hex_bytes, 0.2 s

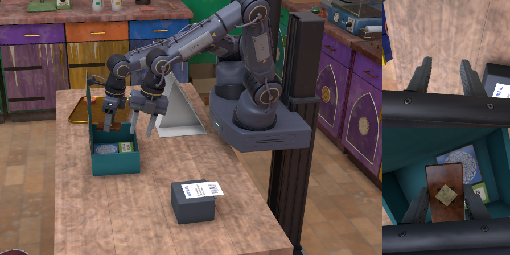R -272 792 1645, -20 98 2, 9 -1 100, 48. L -139 703 1424, -25 97 -5, 95 26 19, 40. Base. Camera 923, 1 44 90, 100 -2 0

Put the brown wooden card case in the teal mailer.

7B96088758738135E2A29800800800800800800A29800800800
